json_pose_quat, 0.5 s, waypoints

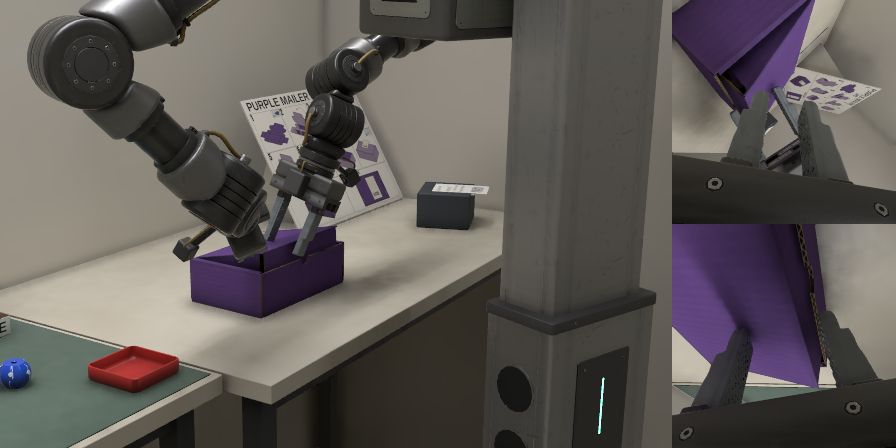R 347 151 103, 11 39 -91, -93 -27 -23, 52. L 298 265 147, 73 -52 -44, 56 10 82, 24. Base. Camera -969 1044 540, 77 -58 -25, -60 -80 0
{"right": {"position": [0.347, 0.151, 0.103], "rotation": [0.194, -0.795, 0.571, 0.070], "gripper": 0.052}, "left": {"position": [0.298, 0.265, 0.147], "rotation": [0.512, 0.656, 0.536, 0.141], "gripper": 0.024}, "base": [0.000, 0.000, 0.000]}

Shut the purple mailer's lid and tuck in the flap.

{"right": {"position": [0.347, 0.151, 0.090], "rotation": [0.085, -0.786, 0.593, 0.152]}, "left": {"position": [0.280, 0.290, 0.180], "rotation": [0.411, 0.648, 0.641, 0.031]}}
